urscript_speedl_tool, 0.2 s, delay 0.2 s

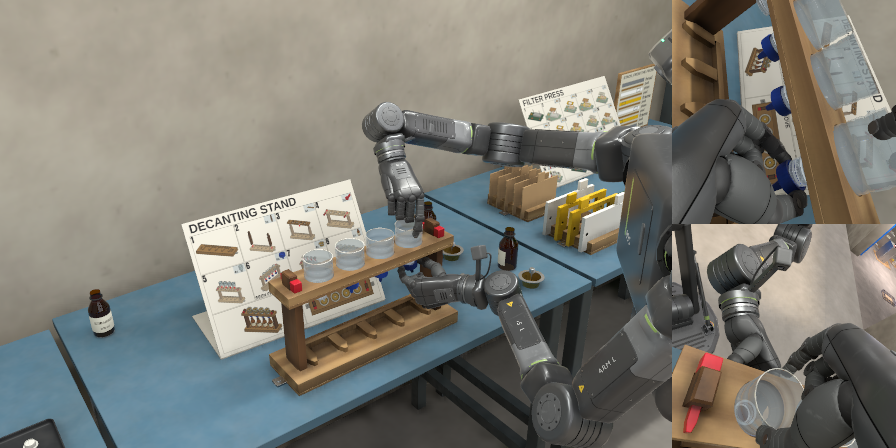R 126 654 1269, 0 100 0, 32 0 -95, 32, tips 16 15 124, 15 80 125, 6 44 65, -10 41 58, -22 41 52. L 128 752 1264, -37 -1 93, 89 -27 35, 15, tips 15 -25 124, 15 -64 126, 7 -45 63, -11 -43 56, -22 -42 51. Base. Camera 910, -2 45 89, 100 4 0

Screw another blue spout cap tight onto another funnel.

speedl(in_tool([0.000, 0.000, 0.000, 0.00, 0.00, 0.00]), a=5) # right
rq_move(211) # right
set_thumb([0.000, -0.020, 0.010]) # right
set_index([-0.006, 0.020, 0.006]) # right
set_middle([0.000, 0.000, 0.000]) # right
set_ring([0.000, 0.000, 0.000]) # right
set_little([0.000, 0.000, 0.000]) # right
speedl(in_tool([0.006, -0.007, 0.001, 0.00, 0.00, 0.41]), a=5) # left
rq_move(255) # left
set_thumb([0.000, 0.000, 0.000]) # left
set_index([0.000, 0.000, 0.000]) # left
set_middle([0.000, 0.000, 0.000]) # left
set_ring([0.000, 0.000, 0.000]) # left
set_little([0.000, 0.000, 0.000]) # left
set_base([0.000, 0.000, 0.00])
